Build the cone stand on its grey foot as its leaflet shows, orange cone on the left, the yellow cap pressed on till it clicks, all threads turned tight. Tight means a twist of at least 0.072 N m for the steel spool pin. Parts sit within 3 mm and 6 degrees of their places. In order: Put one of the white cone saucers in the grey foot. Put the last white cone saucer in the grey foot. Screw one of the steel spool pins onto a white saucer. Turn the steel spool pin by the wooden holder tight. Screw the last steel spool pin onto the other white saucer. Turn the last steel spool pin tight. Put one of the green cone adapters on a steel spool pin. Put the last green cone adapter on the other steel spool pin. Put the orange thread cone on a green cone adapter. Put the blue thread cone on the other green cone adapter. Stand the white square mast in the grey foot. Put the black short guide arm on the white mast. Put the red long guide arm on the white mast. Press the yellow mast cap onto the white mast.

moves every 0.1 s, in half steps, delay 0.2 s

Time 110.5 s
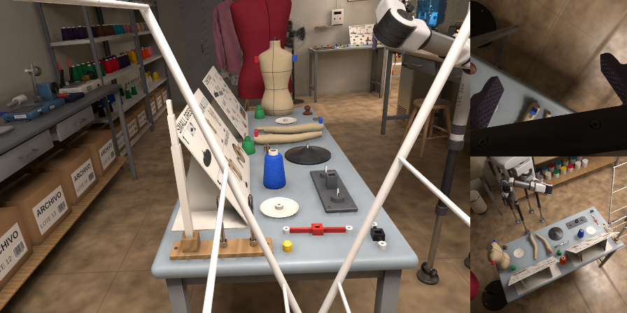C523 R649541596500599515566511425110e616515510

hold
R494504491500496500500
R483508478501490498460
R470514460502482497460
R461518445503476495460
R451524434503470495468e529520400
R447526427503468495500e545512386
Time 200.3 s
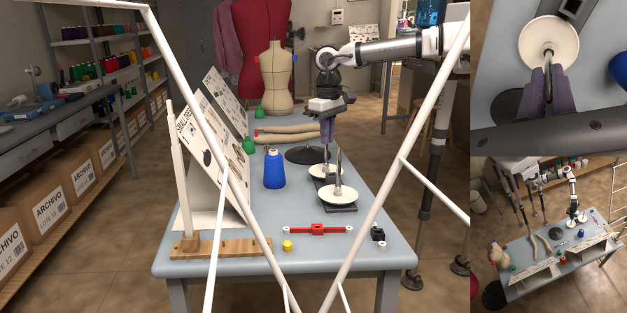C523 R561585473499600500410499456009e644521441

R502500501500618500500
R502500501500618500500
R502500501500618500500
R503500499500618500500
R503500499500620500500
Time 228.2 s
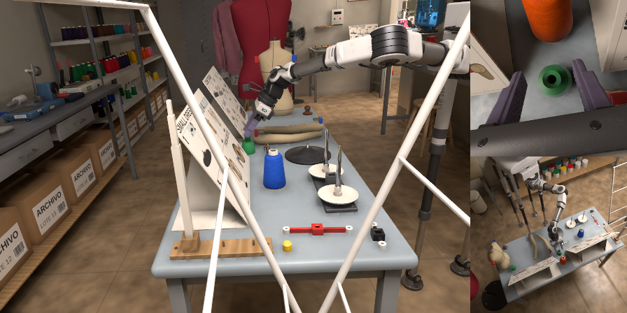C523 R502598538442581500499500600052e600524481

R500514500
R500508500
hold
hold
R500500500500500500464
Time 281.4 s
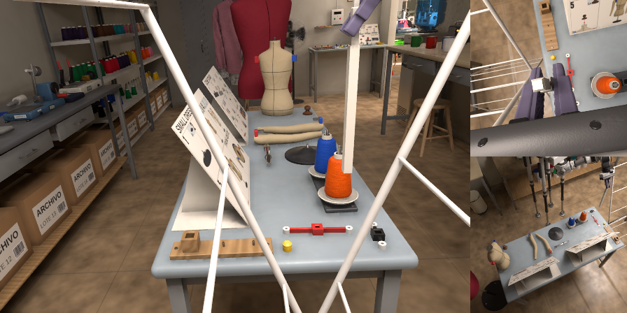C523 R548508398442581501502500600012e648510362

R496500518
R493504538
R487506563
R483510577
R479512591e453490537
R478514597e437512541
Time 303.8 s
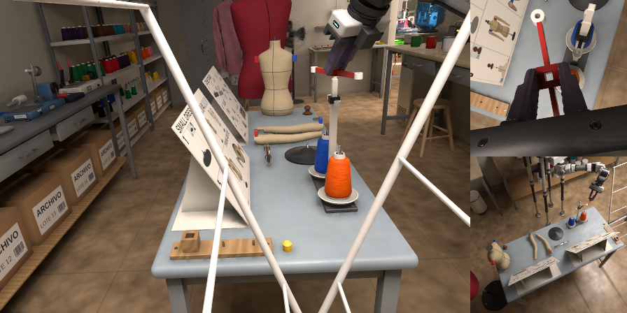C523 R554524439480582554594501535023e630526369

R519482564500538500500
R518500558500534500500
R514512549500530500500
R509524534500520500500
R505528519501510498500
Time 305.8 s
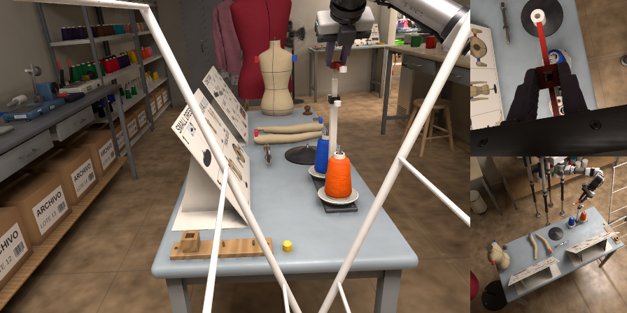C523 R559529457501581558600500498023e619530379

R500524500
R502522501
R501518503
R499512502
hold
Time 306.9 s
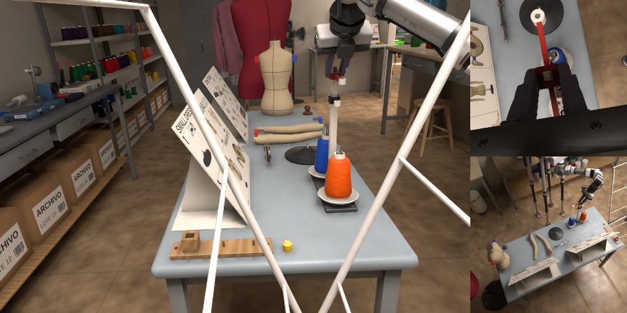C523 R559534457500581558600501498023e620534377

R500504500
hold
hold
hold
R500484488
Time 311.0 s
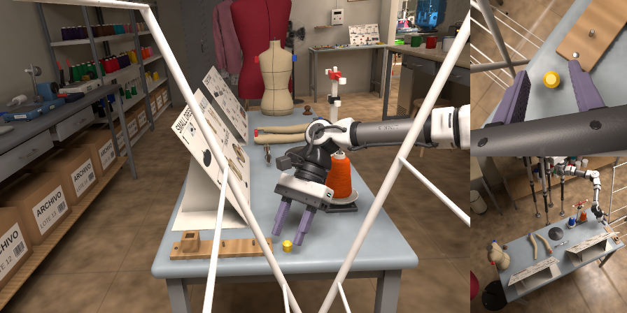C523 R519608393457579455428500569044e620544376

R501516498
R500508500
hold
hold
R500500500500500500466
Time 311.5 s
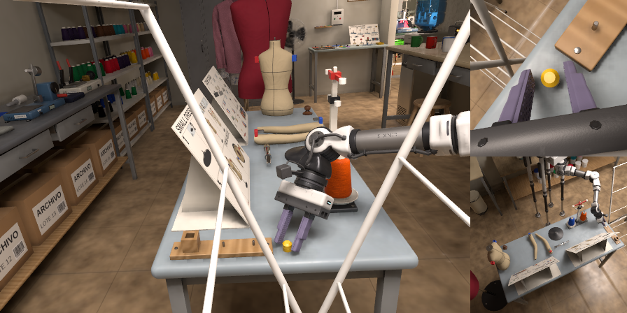C523 R519612393457579455428500569034e620546376

hold
hold
hold
hold
hold
hold
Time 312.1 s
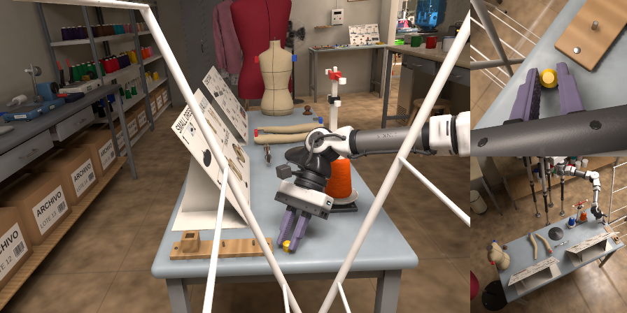C523 R519612393457579455428500569019e620546376

hold
R499480502
R493458503
R478434510
R466422517500502500500
R458408526501508498500
R461400528501512498500
R471394531500520500500
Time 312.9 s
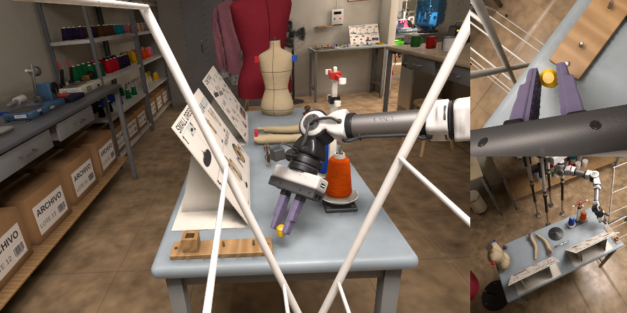C523 R513595396457579457430500571019e617539380

R485394535500526500500
R502394539500532500500
R515394540501534498500
R530398542503538499500
R539404548502538501500
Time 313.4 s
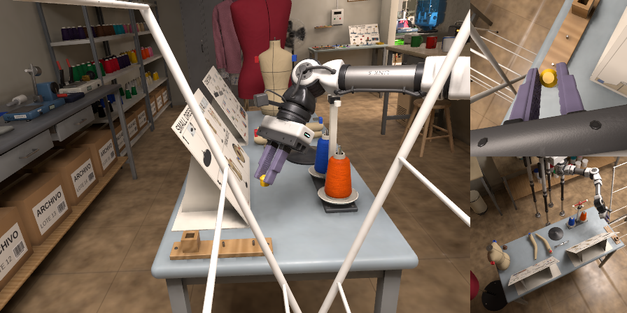C523 R511568406448579468448501586019e619526381

R547412553500538500500
R554416557500536500500
R559422560501534498500
R561428564501534498500
R566434569501532498500
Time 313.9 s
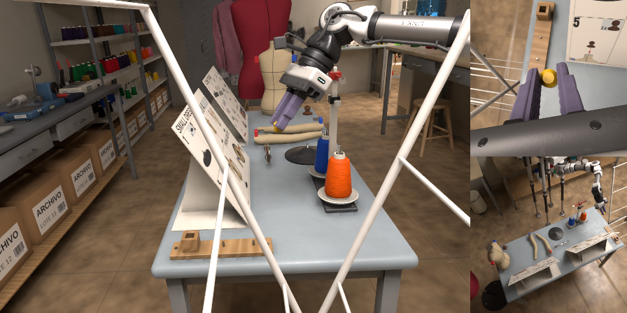C523 R523545420440579486479501598019e628516375

R567438570500530500500
R570442574501528498500e507494497
R571448575501526498500e493510500
R573454576501526498500e493506503
R571458575501524498500
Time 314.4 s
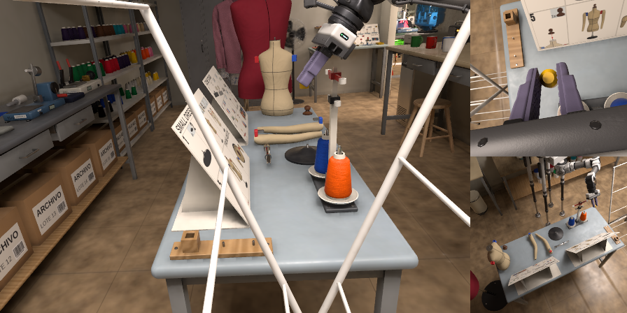C523 R539531437439579501503501600019e631512373

R567466570501522498500
R558478562500518500500
R541498544500514500500
R525508527501508498500
R511510512501504498500
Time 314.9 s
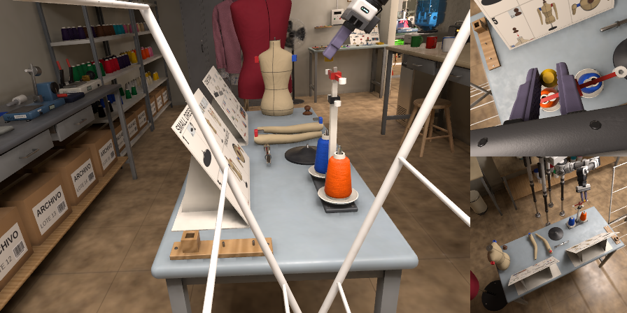C523 R556523455441579513523501597019e631510375

hold
hold
hold
R499506497502500501500
R502510497501500503500
R502514497
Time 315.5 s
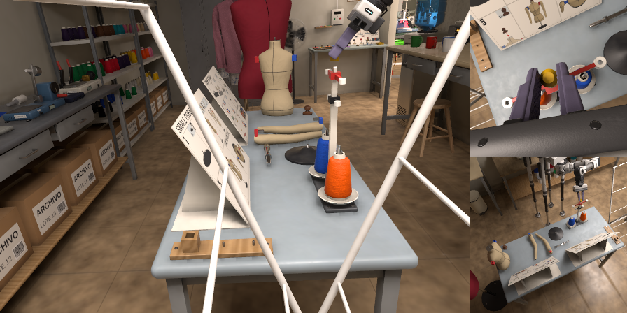C523 R557524457441580515524500597019e631511374

R501512498
R501510498
R500508500
R500508500
R500510500
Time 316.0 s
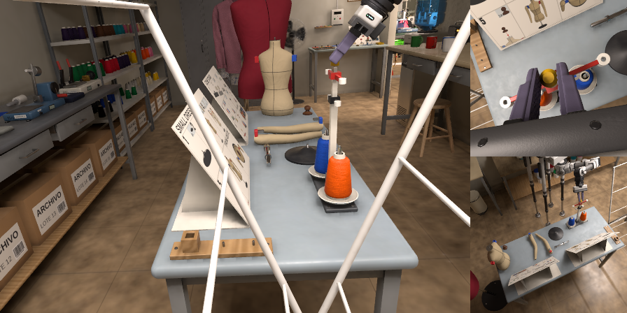C523 R558527456440579514524501597019e631512373

hold
R500506500
R496516502
R493526503
R494522501
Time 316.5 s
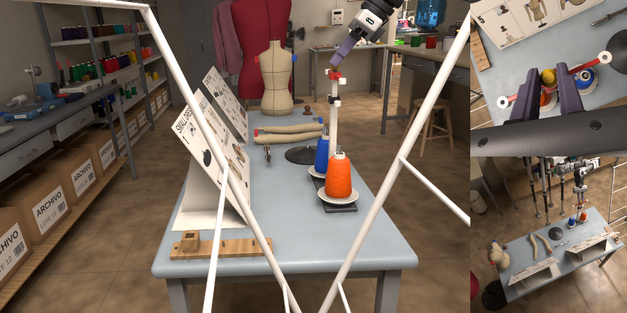C523 R557529456440579515524501597019e631513373

hold
R496520500499500497500
hold
hold
R499510497
R502502497
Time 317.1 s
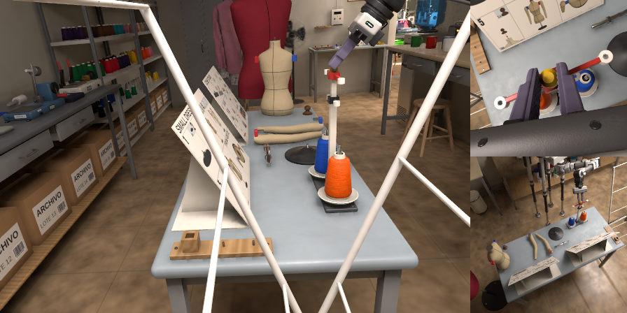C523 R557530456439578515525501597019e631514372

R501498498
R501494498
hold
hold
hold
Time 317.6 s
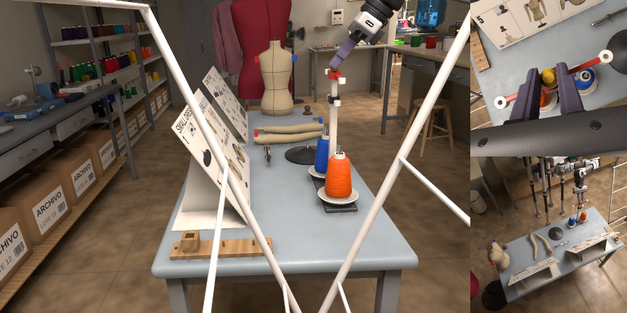C523 R557529456440579515524501597019e632513373

R500502500
R500506500500500500515
hold
hold
R500502500
hold
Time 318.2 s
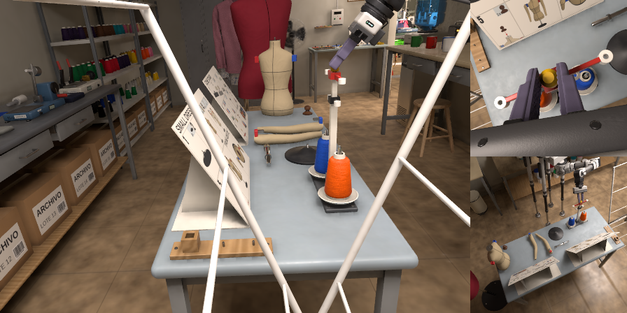C523 R557530456440579515524501597031e632513372

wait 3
R511484497
R526466493
R542444489
R551432487e524476491
R559422485e526474493
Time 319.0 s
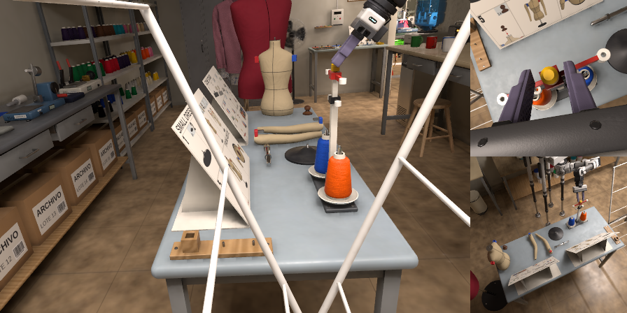C523 R561526455440579515524501597034e634511371

R563418482501500498500
R557424484
R549434486
R534452491500500500500
R523468493
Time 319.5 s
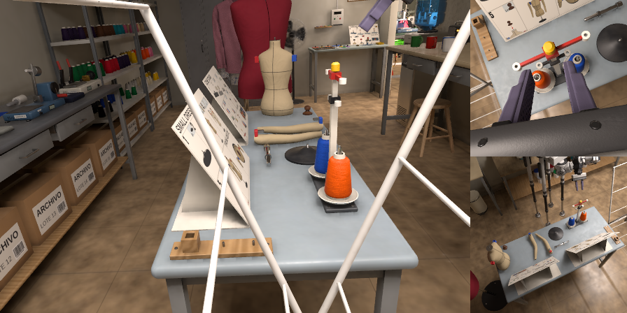C523 R576507452440579515524500597034e641503370

R512484496
hold
hold
hold
hold
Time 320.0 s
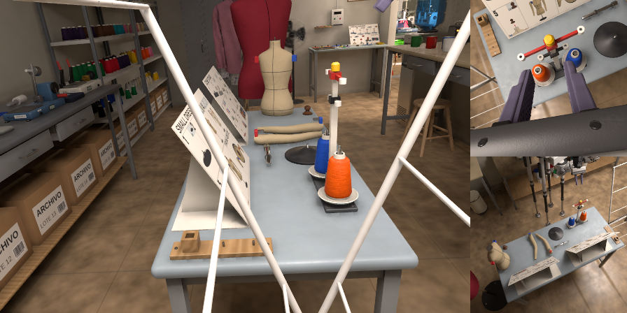C523 R580501450440579515524500597034e643501370

hold
hold
hold
hold
hold
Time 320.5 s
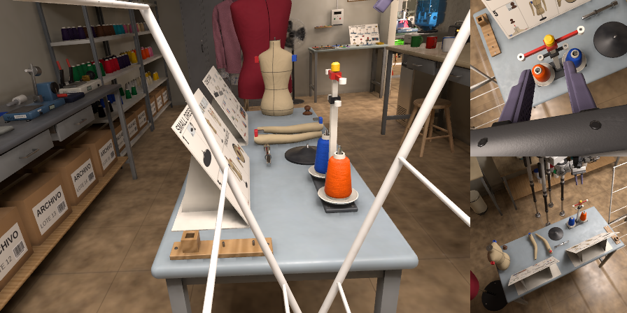C523 R580501450440579515524500597034e643501370

hold
hold
hold
hold
hold
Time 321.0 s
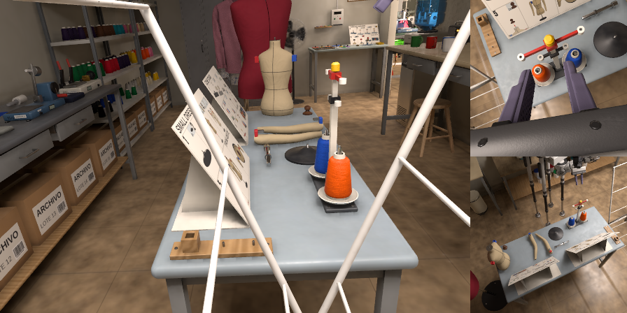C523 R580501450440579515524500597034e643501370

done
